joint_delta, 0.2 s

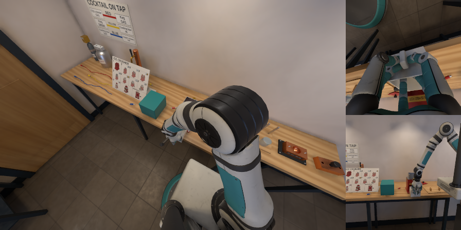R joints -65 30 125 -37 25 82, 298 366 64, 26 -5 -96, 92 30 23, 15, tips 0 -20 145, 22 -5 145, 5 13 142, -8 10 141, -5 -9 138. Torso joints 706. Base. Camera 2 225 839, 48 27 -83, 50 -87 0

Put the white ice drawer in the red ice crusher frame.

R507503495499500494485t500509494i485503492m498491495r504495496l499507500
